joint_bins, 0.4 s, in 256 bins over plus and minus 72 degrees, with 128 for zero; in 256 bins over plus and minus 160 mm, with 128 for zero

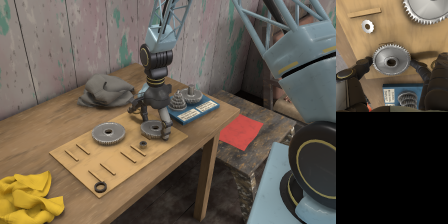R joints 33 47 -1 108 1 25 -7, 581 -353 792, -1 0 -100, 88 -47 -1, 101, tips 0 -64 176, 30 121 161, 0 60 178, -30 125 157. Torso joints 523. Camera 170 457 1483, 33 -75 -57, -90 -44 5

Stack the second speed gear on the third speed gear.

128 128 128 128 128 128 128 135 128 159 123 128 118 136 128 88 115 128 120 134 128
